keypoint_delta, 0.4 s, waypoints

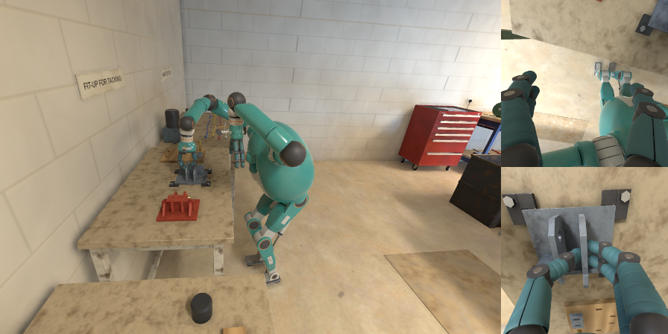R -306 544 1113, -6 100 1, -99 -6 -11, 1, tips 0 -10 145, 12 9 146, -12 8 147. L -45 395 922, 0 100 0, -31 0 95, 126, tips 0 75 145, 12 -74 147, -12 -74 147. Base. Camera 619, 2 43 90, 100 -5 0

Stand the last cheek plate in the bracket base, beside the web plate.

R499509500499499500508500501t500529482i500476487m500473484 L500500501 B500500500
